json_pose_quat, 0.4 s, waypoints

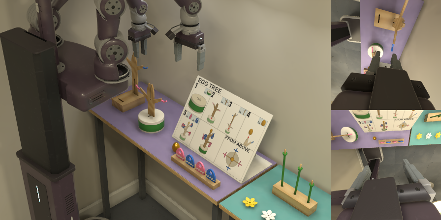R 303 -335 1265, 0 0 -100, 0 -100 0, 94. L 489 103 1087, 0 -1 -100, 100 -10 0, 33. Base. Camera -990 -1382 2130, 62 56 -54, 67 -74 0
{"right": {"position": [0.303, -0.335, 1.265], "rotation": [0.001, -1.000, 0.000, 0.001], "gripper": 0.094}, "left": {"position": [0.489, 0.103, 1.087], "rotation": [0.002, 0.740, 0.673, -0.002], "gripper": 0.033}, "base": [0.000, 0.000, 0.000]}

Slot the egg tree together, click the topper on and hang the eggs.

{"right": {"position": [0.303, -0.334, 1.265], "rotation": [0.000, -1.000, 0.000, 0.000]}, "left": {"position": [0.528, 0.183, 1.079], "rotation": [0.001, 0.752, 0.659, -0.002]}}
